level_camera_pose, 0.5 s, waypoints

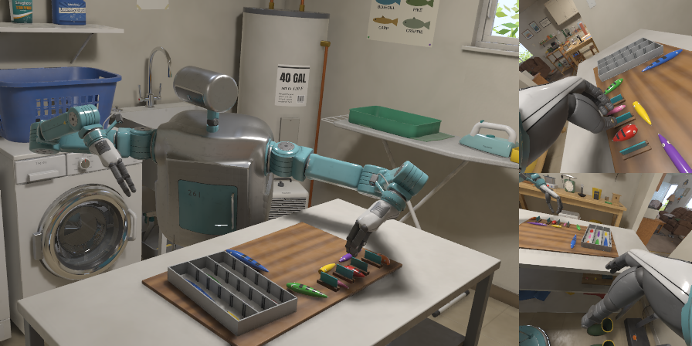R -333 523 1451, 44 88 17, 37 0 -93, 96, tips 15 -12 123, 21 106 124, 4 106 125. L 283 581 1241, -24 96 11, 61 7 79, 13, tips 15 -32 124, 24 -60 125, 6 -61 125. Base. Camera 674, 2 31 95, 100 -7 0
R417631613544588517537500407096t500500500i500500500m500500500 L571645560476596511561507579013t500500500i500500500m500500500 B500500500

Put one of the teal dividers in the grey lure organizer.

L571645560476596510561507579014 B515496442
